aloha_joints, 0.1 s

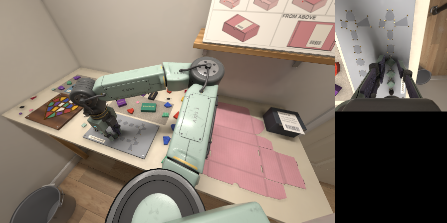R joints 38 107 -85 128 -73 84 30, 556 174 818, 0 0 -100, -86 51 0, 31. Torso joints 565. Base. Head -11 49. Camera 233 -15 1292, 65 -13 -75, -20 -98 0
[0.669, 1.870, -1.477, 2.228, -1.277, 1.460, 0.527, 0.26, 0.565, 0.000, 0.000, 0.000, -0.198, 0.847]

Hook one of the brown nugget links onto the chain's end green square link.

[0.684, 1.884, -1.442, 2.221, -1.245, 1.479, 0.513, 0.26, 0.565, 0.000, 0.000, 0.000, -0.197, 0.846]
